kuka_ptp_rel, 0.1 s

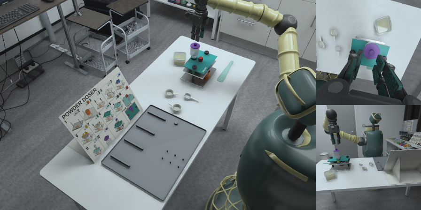R joints 137 58 64 91 -66 -104 35, 703 -440 296, 1 0 -100, -7 -100 0, 35. Torso joints 385. Base. Camera 160 798 1185, 37 -55 -75, -84 -55 -1

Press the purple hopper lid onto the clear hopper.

PTP_REL {A1 1.46, A2 0.29, A3 -0.10, A4 2.13, A5 1.10, A6 -0.54, A7 1.89}
GRIP(68.1)
